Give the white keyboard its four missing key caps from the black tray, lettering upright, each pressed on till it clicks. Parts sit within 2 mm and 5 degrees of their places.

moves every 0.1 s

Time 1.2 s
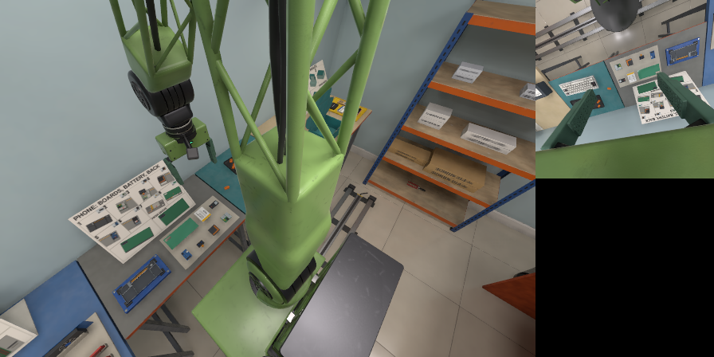C551 R448611347500600500431500428104e501458296

hold
B500498495
B500493483
B500486467
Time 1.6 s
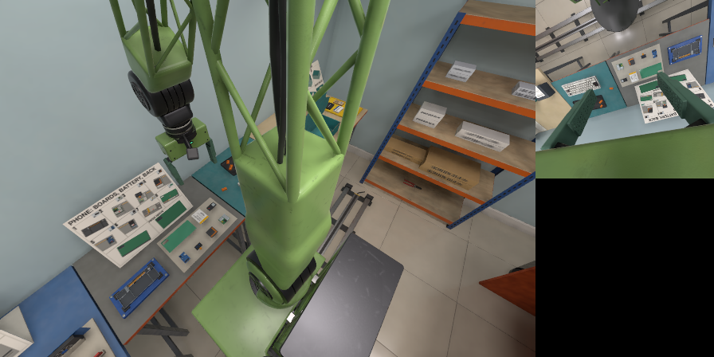C551 R448611347500600500431500428104e500458296

B500479452
B501474441
B503471433
B505470431
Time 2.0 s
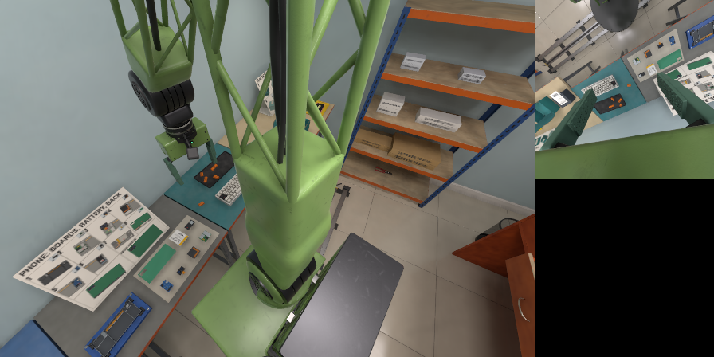C551 R448611347500600500431500428104e500458294

B506472433
B506475440
B505480451
B505486465
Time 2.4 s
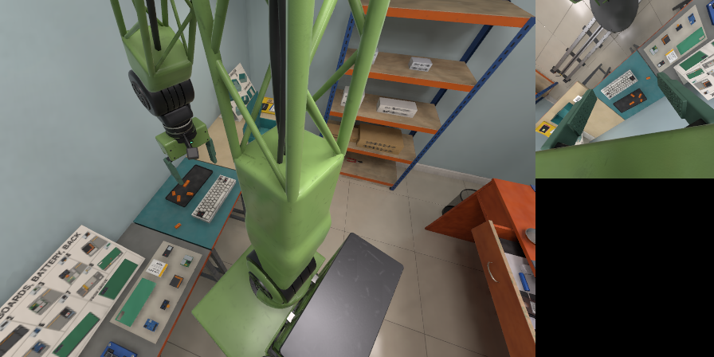C551 R448611347500600499431500428104e500458295

B503493481
hold
hold
hold
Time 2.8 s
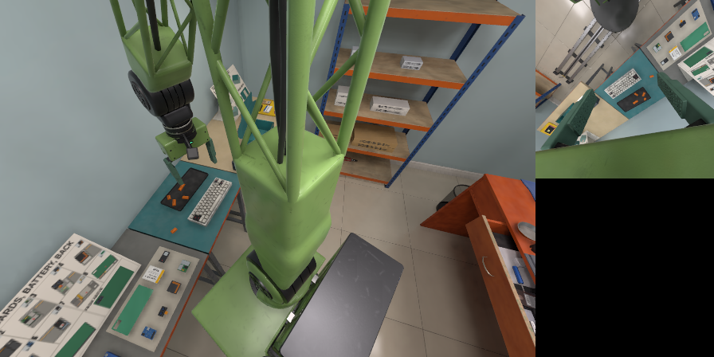C551 R448611347500600500431500428104e501458296

hold
hold
hold
hold
R498502501500497498460
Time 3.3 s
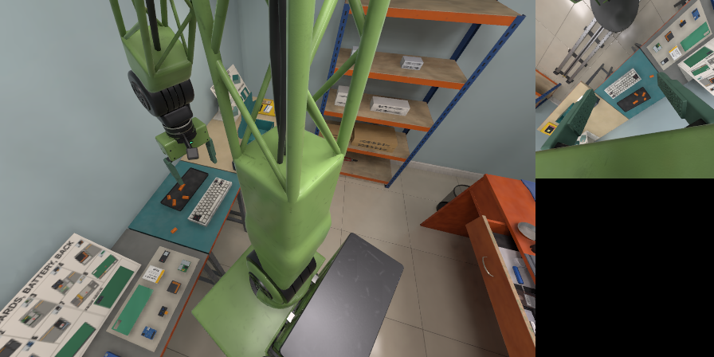C551 R448611347500600500431500428104e501458296

R495505503501491496460
R488514509502479489460
R482521514504469483460
R476526518505464480460
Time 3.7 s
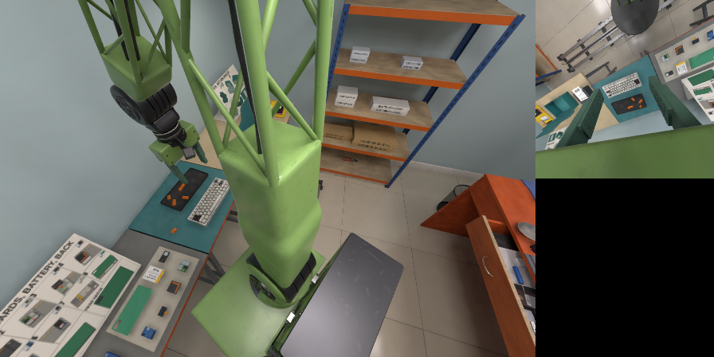C551 R444617351515599505455512411068e487460305

R477526518505463480468
R478526518505464480500
R477528518505466480500
R476529518505467481500
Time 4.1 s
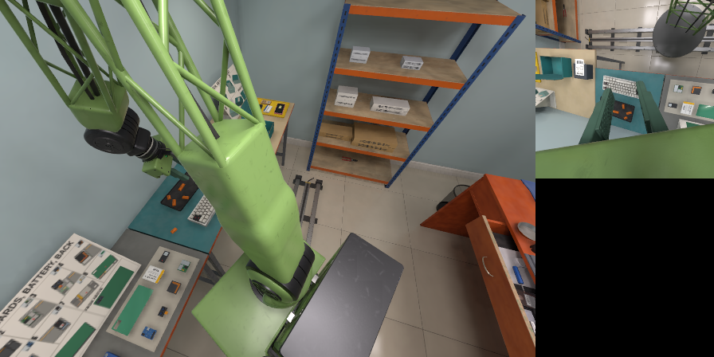C551 R434628359536590527513524404036e457468317

R476530518506468481500
R476531517506470482500
R475533517505471483500
R476534517505471484500
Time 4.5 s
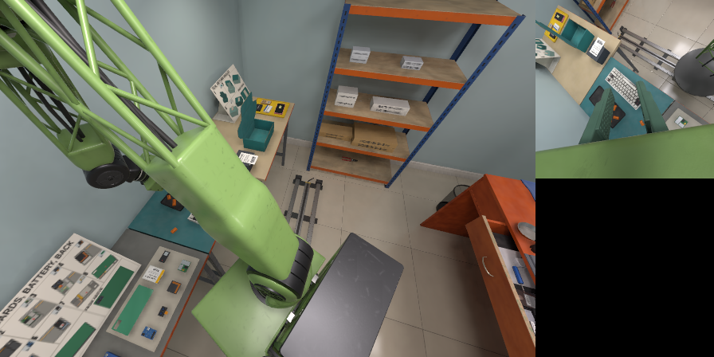C551 R423642366541576551560520423036e426483322

R476536516504472485500
R474538515504472486500
R475539515503473487500
R474542514502474489500
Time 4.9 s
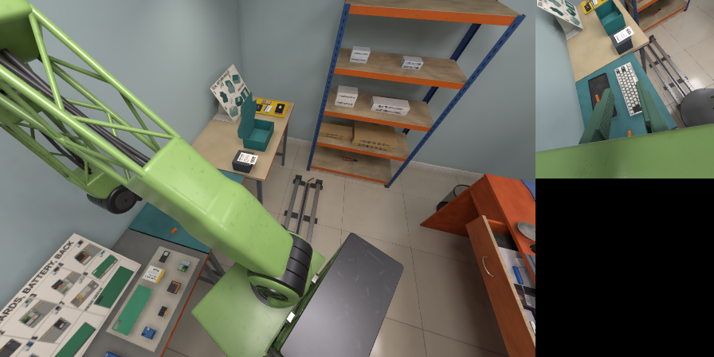C551 R411658373530565570589507456036e399502326

R473545515502474491500
R472548515501474492500
R471552514499474494500
R469556513498475497500
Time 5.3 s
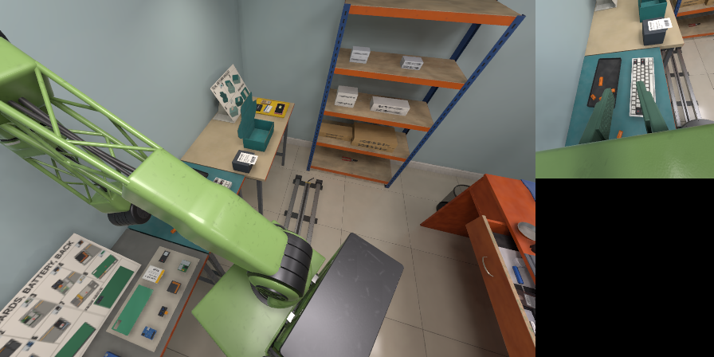C551 R398679379509561579600495493036e379526334

R469560513497476500500
R469563512496477502500
R474560511495480504500
R481549508495487504500
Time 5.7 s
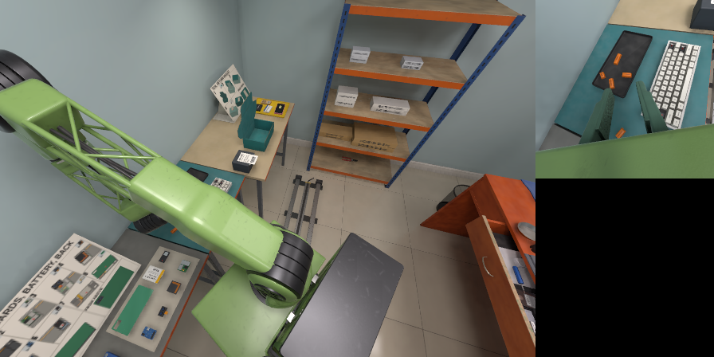C551 R385706383482565574596496526036e366554349

R490536505497492503500
R496524502
R499516502
R501510501
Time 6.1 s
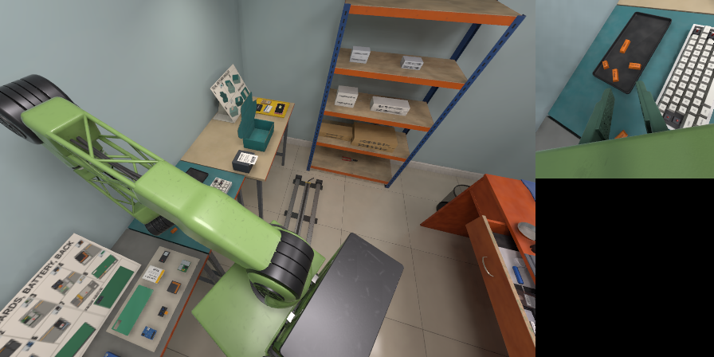C551 R382718384476567570594500533036e363567356

R501507500
R500504500
R500502500
hold
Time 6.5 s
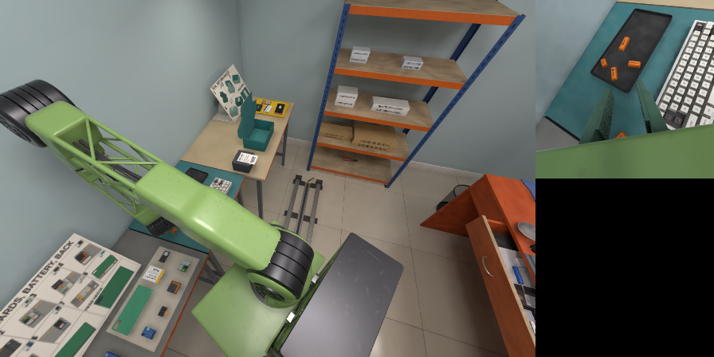C551 R382720384476567570594500533036e361569356

hold
hold
hold
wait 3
R498501503
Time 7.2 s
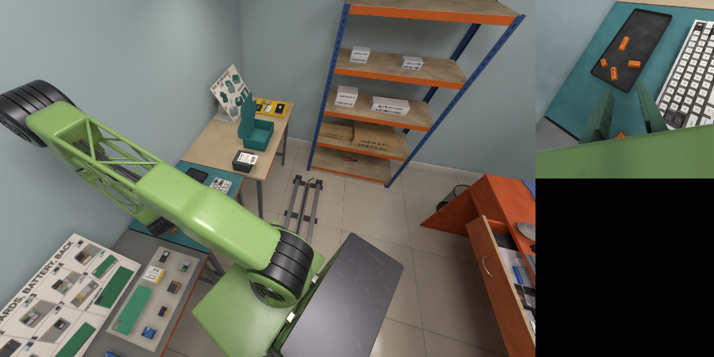C551 R382720385476567570594500533036e362569356

R494502507
R484504517500498501500
R475507527501497501500
R468510535501497501500
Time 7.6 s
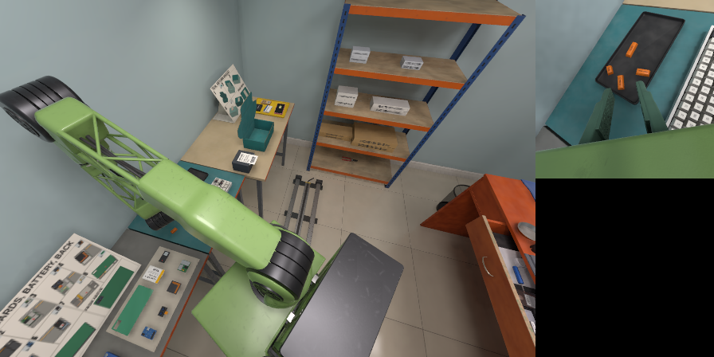C551 R374723393473566570593500536036e364569361

R464512538501496501500
R465513538502495501500
R468516535502495501500
R474519527502496501500
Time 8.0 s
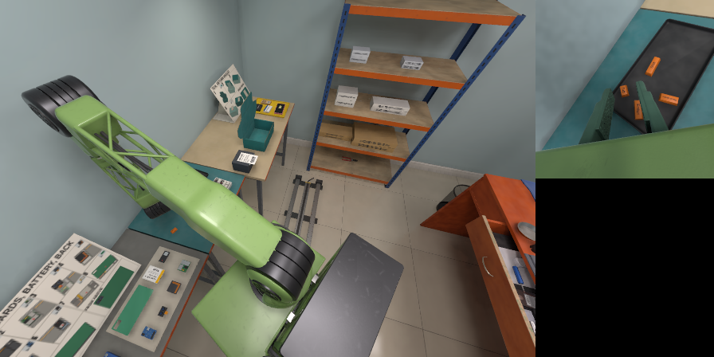C551 R359729409468564570591500541036e367573370

R481519520501497500500
R489517511501498500500
R495513505
R498509501
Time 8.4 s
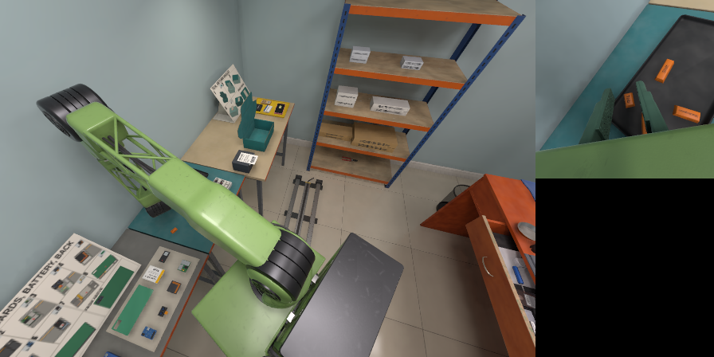C551 R355736413467563570590500543036e367581374

R499505501
R500502500
hold
hold
hold
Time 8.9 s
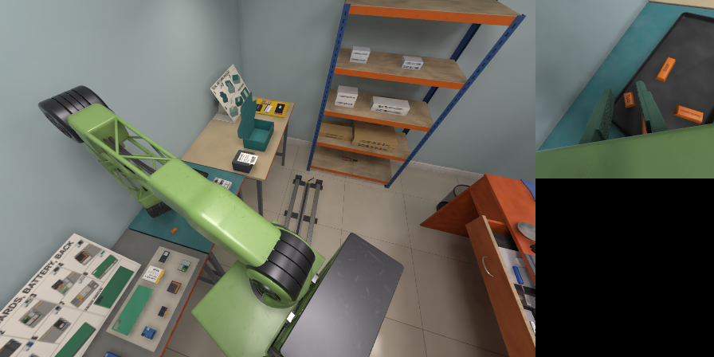C551 R355737413466563570590500543036e366582374

R501504500500500500484
R501507499
R501509499
R500509500
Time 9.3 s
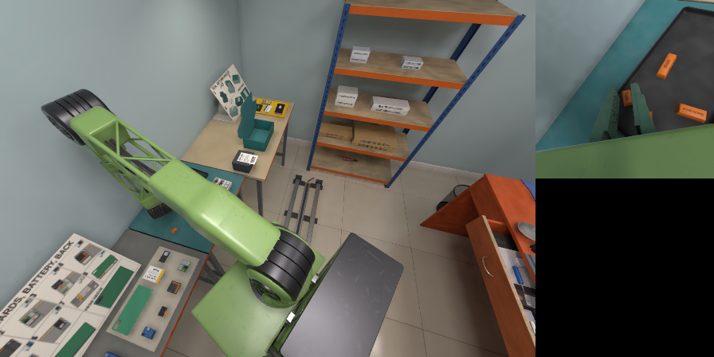C551 R355740413466563570590500543020e366585375

R500509500
R500509500
R501506500
R500504500500500500489
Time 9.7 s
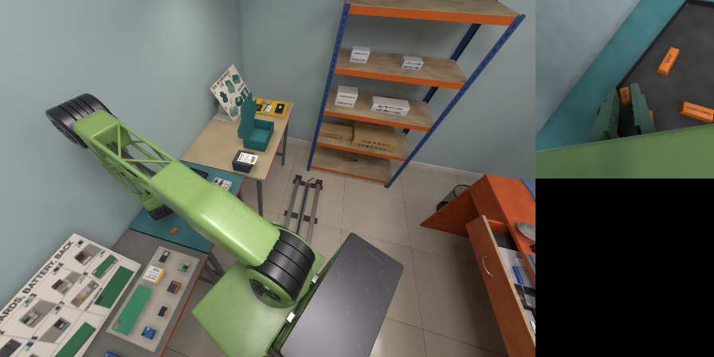C551 R355743413466563570590500543020e365588375

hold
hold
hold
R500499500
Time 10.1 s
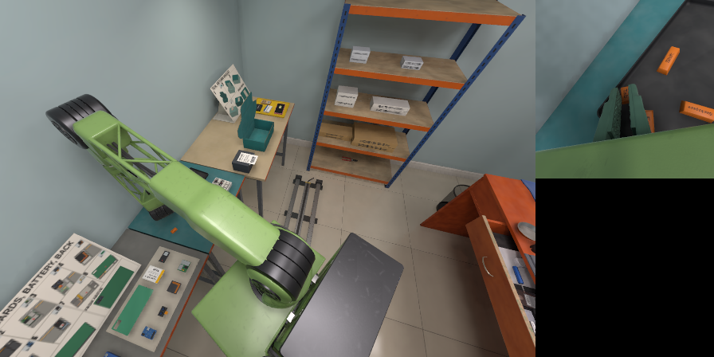C551 R355743413466563570590500543014e365589375

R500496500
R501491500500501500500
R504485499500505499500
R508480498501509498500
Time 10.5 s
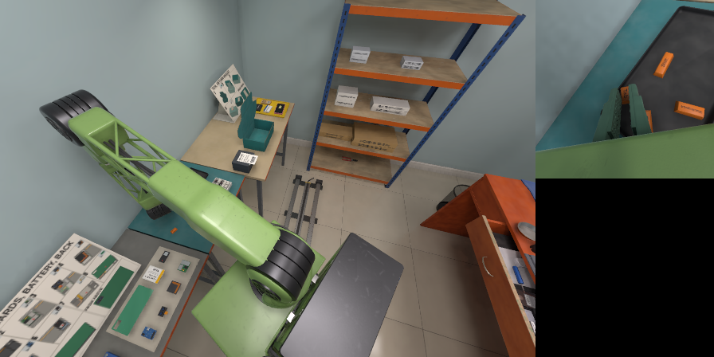C551 R356738413470563572592499539015e365585374

R514478496503517498500
R520478495505524497500
R523482493505528497500
R524487492504530499500
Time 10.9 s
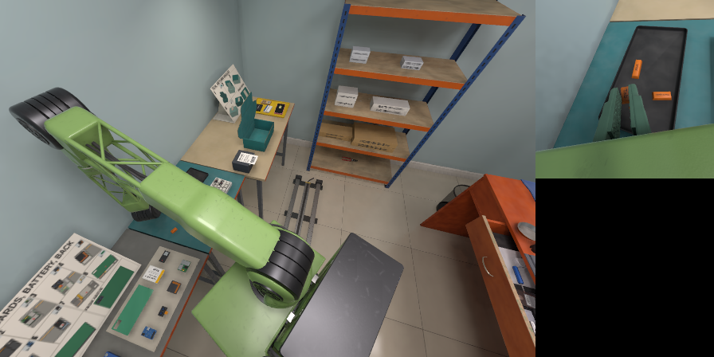C551 R365730411499559581600495505014e362577363

R524491491504531500500
R524495490503533501500
R524498488502534503500
R524500487501535504500
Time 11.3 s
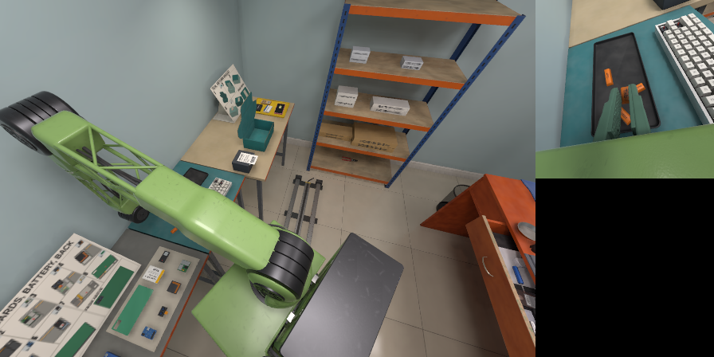C551 R375728406535557575591500458014e359576356

R523501486500536505500
R522501486500536505500
R521502485499537506500
R520503483498538507500
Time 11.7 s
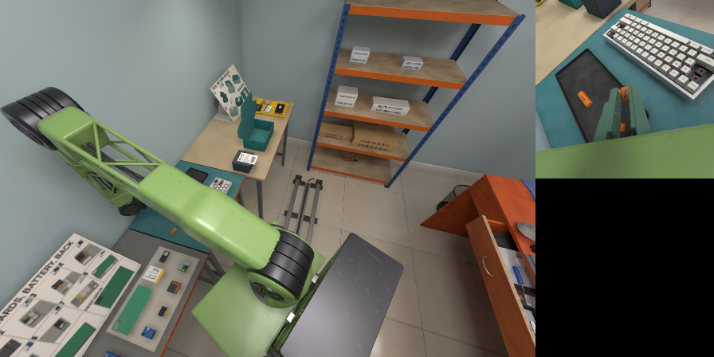C551 R385728400563561547556506417014e361576360

R519503482497539508500
R517502482496540508500
R516502482496540507500
R515503481495541507500
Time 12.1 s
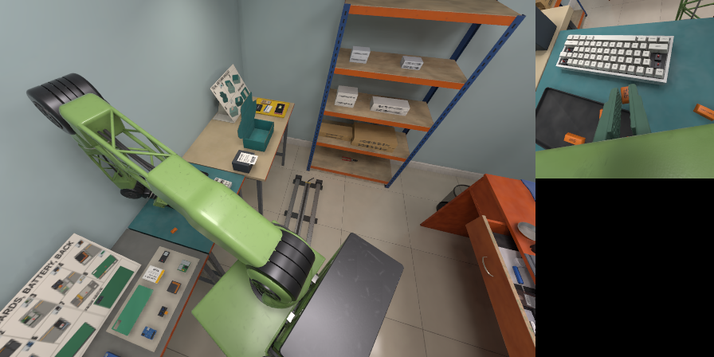C551 R392729392571570504501505400014e369573373

R513502481495542507500
R511501482494543506500
R510501482494543505500
R509501483494543504500
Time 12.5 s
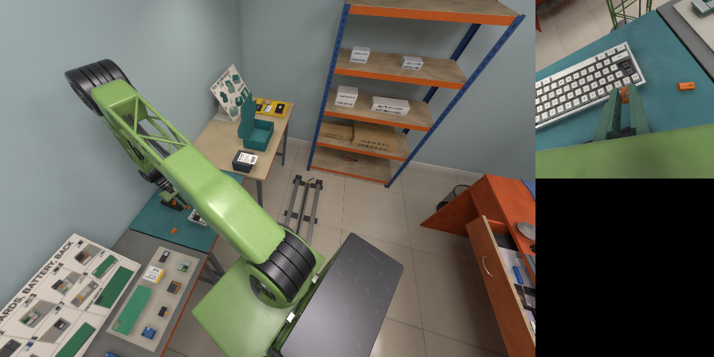C551 R397730384554574459442496418014e382571390

R508499484494543503500
R507499485493543502500
R506499487493544500500
R506499488493543498500
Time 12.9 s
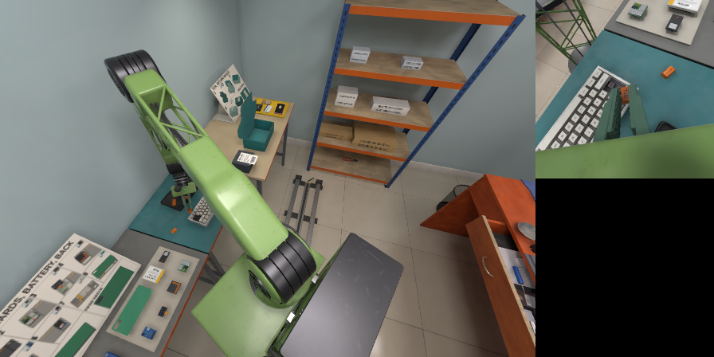C551 R400729377516569429405491469014e398571408

R506500490494542497500
R506502491494540496500
R506505494495534495500
R505509496496527495500
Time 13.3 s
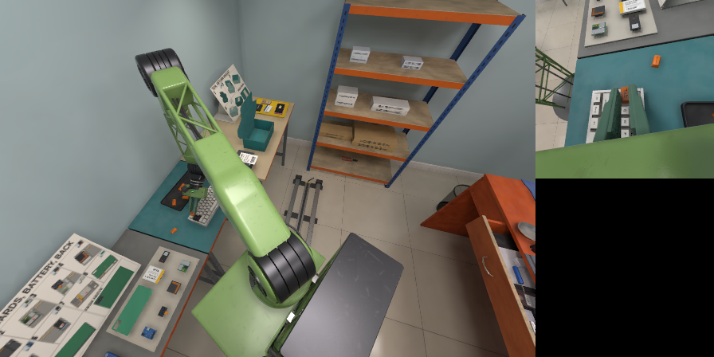C551 R402730374481564425403497523014e413574421

R503511497498517497500
R502510499499508498500
R500507500499503499500
R500504500500501500500
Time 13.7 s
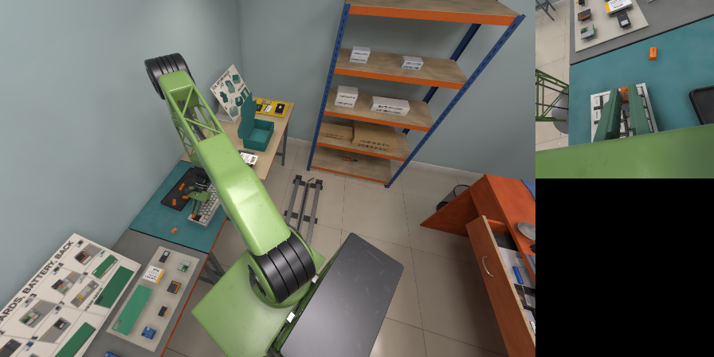C551 R403734373473563427406500534014e416579425

R500502500
hold
hold
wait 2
R501504499500497500500
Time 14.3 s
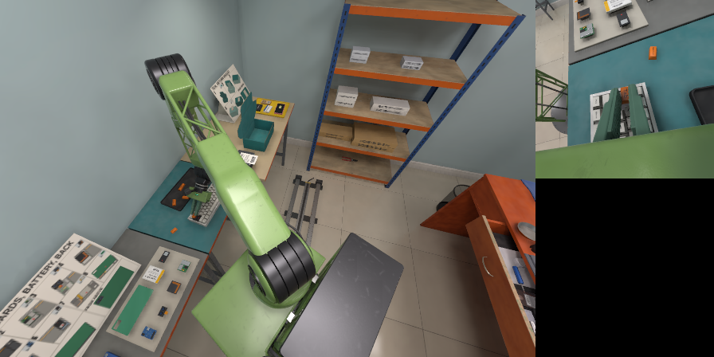C551 R403735373474563427406500534014e416579425

R501507499500494500500
R500507500500495500500
R500506500500498500514
R500503500500500500505
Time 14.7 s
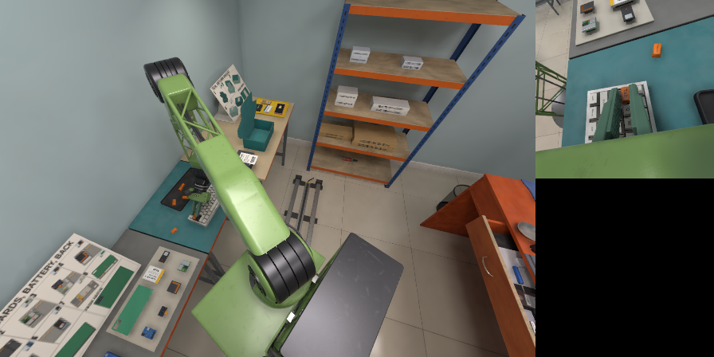C551 R403737373478563426404500529020e414582425

R500501500
hold
R500500499
R499499498500499500500
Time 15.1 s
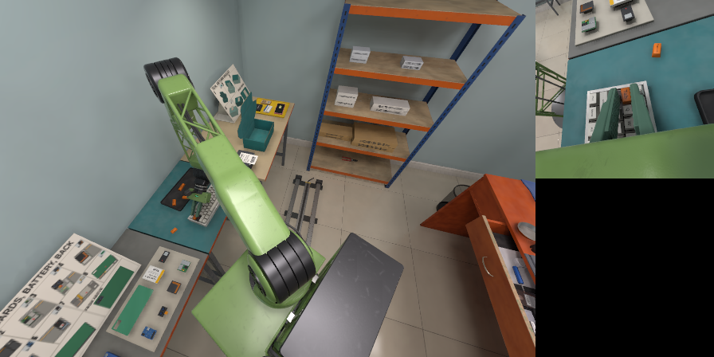C551 R403737373478563426404500529019e414582425

R499498496
R499498497
hold
hold
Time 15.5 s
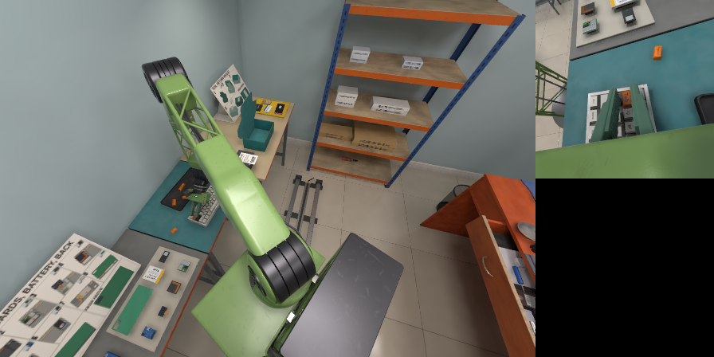C551 R402737372478563425404500528019e413581424

R500500500500500500481
hold
hold
hold
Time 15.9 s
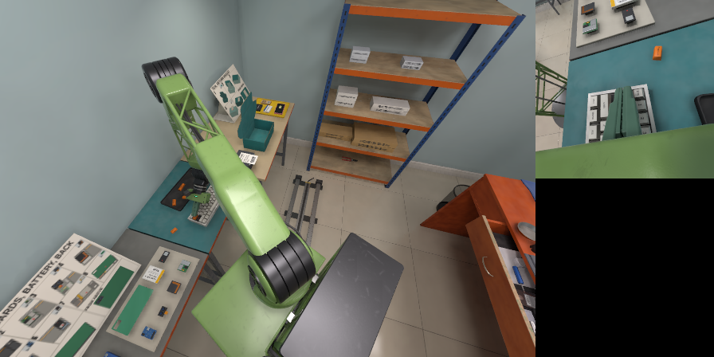C551 R402737372478563425404500528000e413581424

hold
hold
R500502499
R499506497500499500500
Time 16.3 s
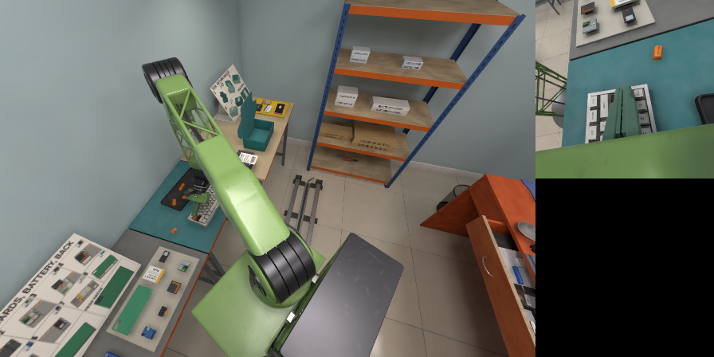C551 R402737372478563425404500528000e413582424

R499507497
R499506498
R500506499
hold
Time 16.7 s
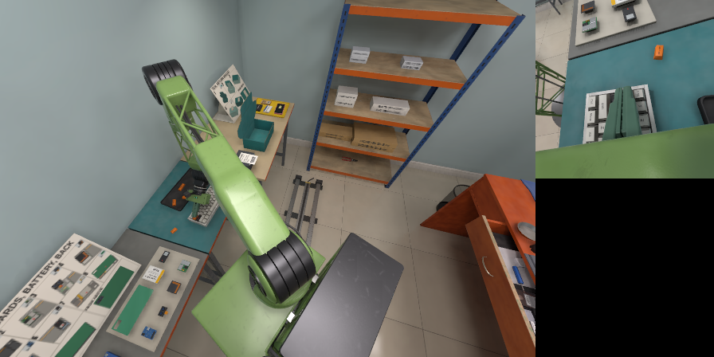C551 R402738372479563425404500527000e412583424

hold
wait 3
R499502499
R498498498
R493489495500502500500
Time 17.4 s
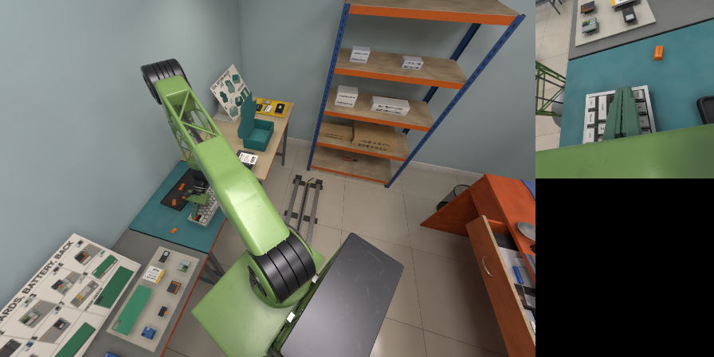C551 R402737371478563425404500528000e412582424

R486481492500506500536
R474480486501512499500
R463484480502517498500
R458493477503518498500
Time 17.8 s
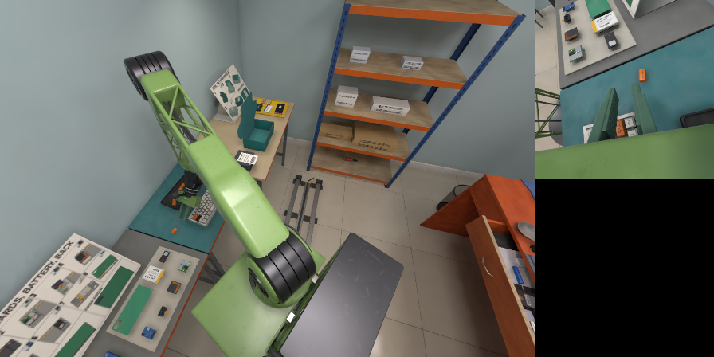C551 R389730364466565432411501546030e406574416

R460502478504517498500
R466511483504514499500
R475516488503510499500
R486516493502506499500
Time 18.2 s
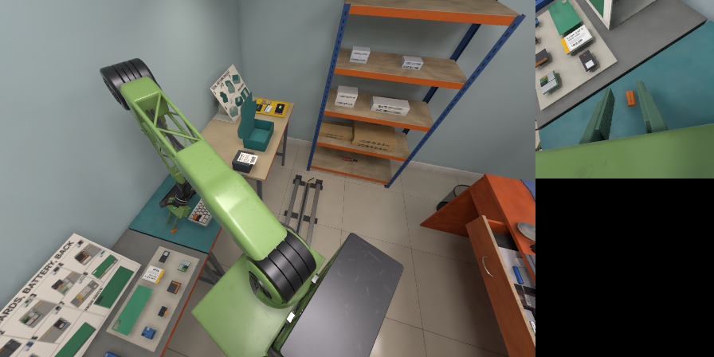C551 R376735357456569442420501561036e393576405

R494514497
R498509499
R499505500
hold
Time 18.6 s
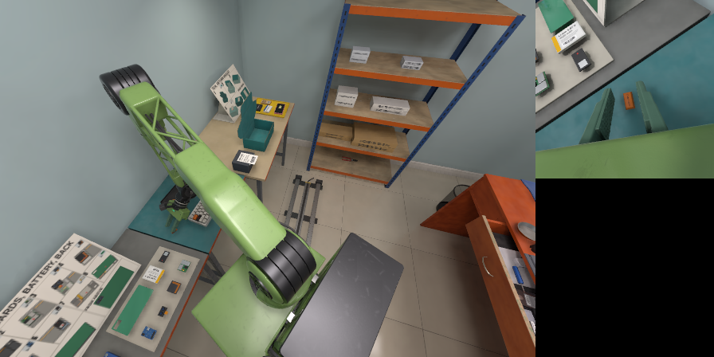C551 R375738356456569443421500562036e391580405

R500501500
hold
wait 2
R500505500500501500489
R500510499
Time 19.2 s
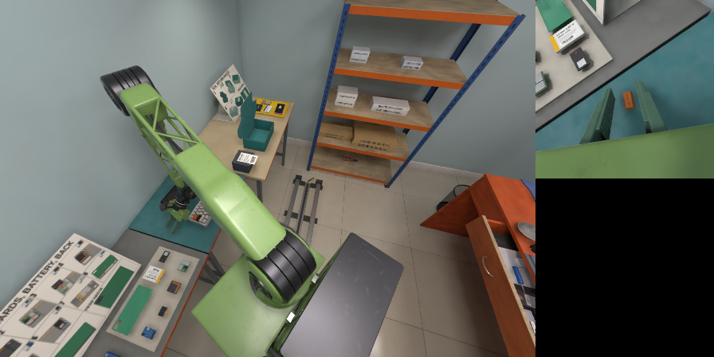C551 R375740356455569444422500562031e390581405

R499513499
R499512500
R500509500
R500506500500500500484
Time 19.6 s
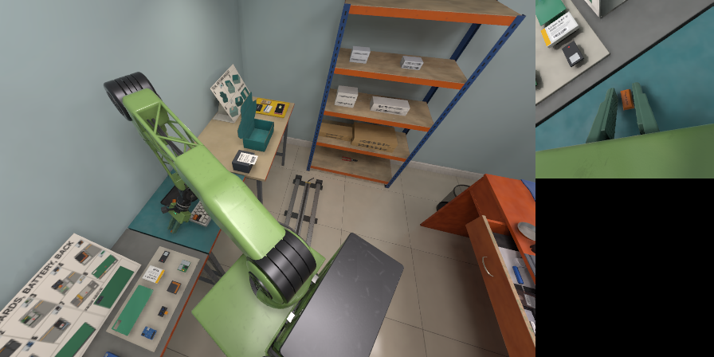C551 R375744356455569444422500562023e389586406

hold
hold
hold
hold
R501496500
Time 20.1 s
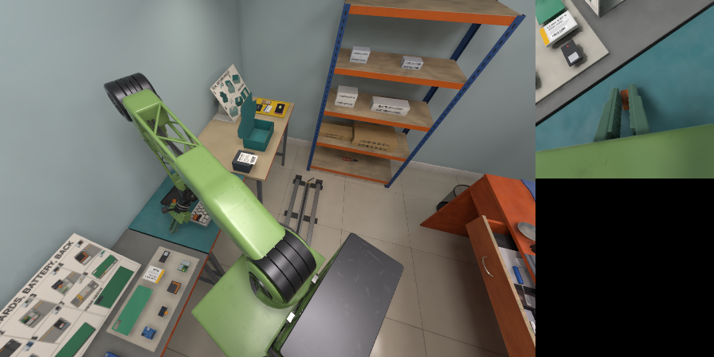C551 R375745356455569444422500562013e389587406

R502491501
R507483503500498500500
R515476507500496500500
R530473514499492500500
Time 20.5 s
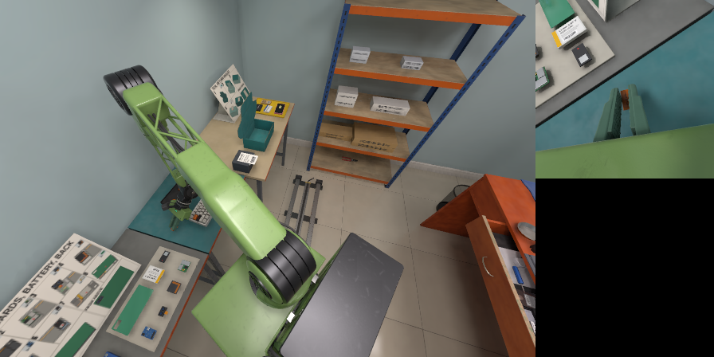C551 R378738358457570443420500560013e393579407

R544475519498488500500
R549482522499485500500
R548492522500485500500
R539502518501487499500
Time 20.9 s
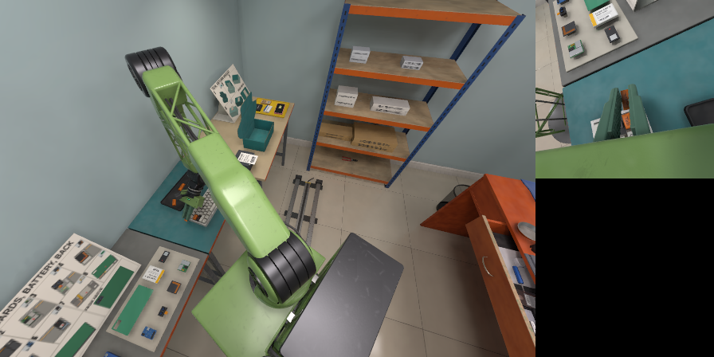C551 R398730367468569435410500544013e410571418

R530508514501490499500
R517511508
R508511504500497500500
R503508501
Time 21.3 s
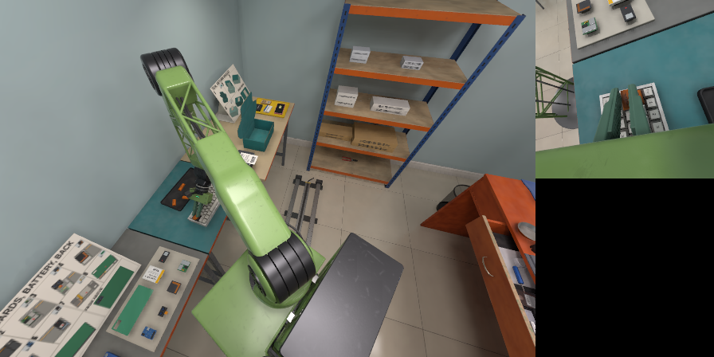C551 R406734371475569432406500535013e416575423

R501504500
R501502500
hold
hold
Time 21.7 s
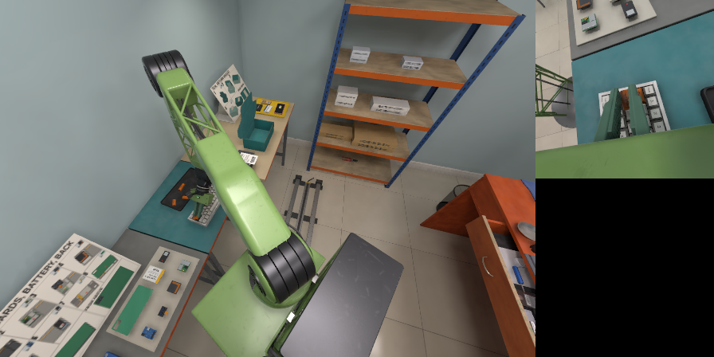C551 R407735371475569432406500534013e416576424

hold
hold
R499504499
R499507498
R500507499
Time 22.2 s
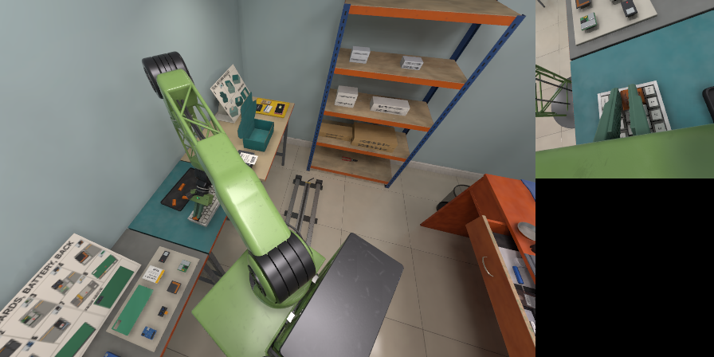C551 R407736370475569432406500534013e415578424

R500505500501500500514
R500503500501500500506
hold
hold
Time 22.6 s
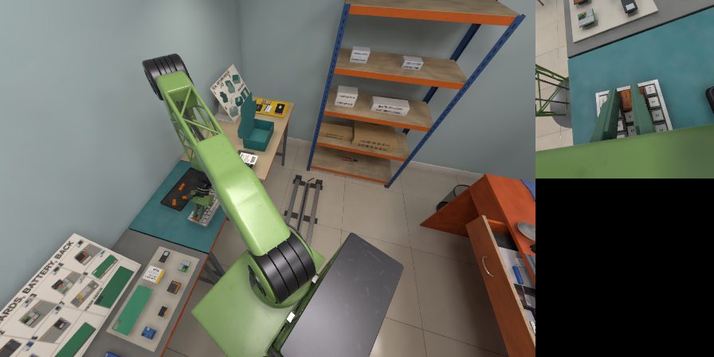C551 R407738370475570433406500534019e414579424

hold
R500499500
R500497500500500500481
hold
hold
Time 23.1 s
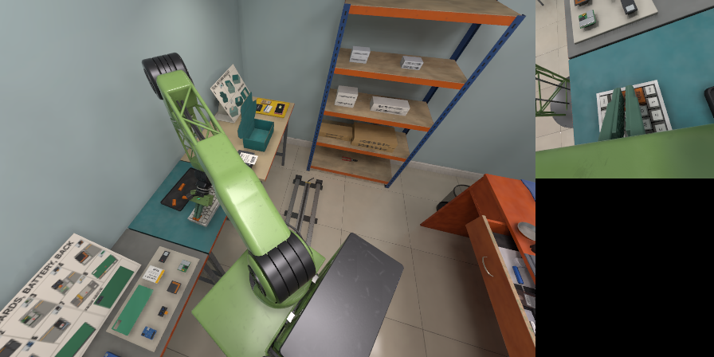C551 R407737370475570433406500534000e414578424

hold
R500501500
R500504499
R499507499
